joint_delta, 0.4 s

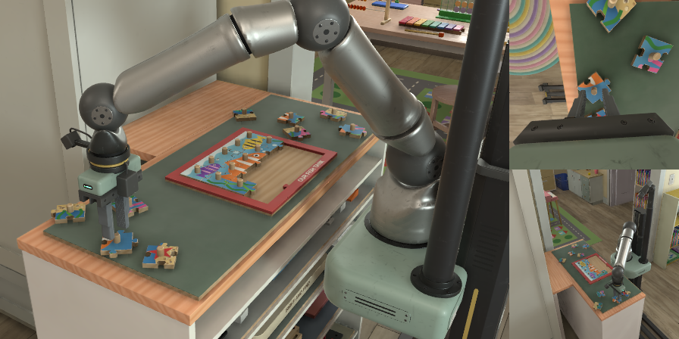R joints -60 36 -19 85 13 62 34, 434 423 51, 0 0 -100, 7 -100 0, 30. Torso joints 373. Base. Camera -223 1082 643, 44 -77 -46, -86 -51 3

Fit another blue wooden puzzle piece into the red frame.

R502510504510503480498500 B500500500
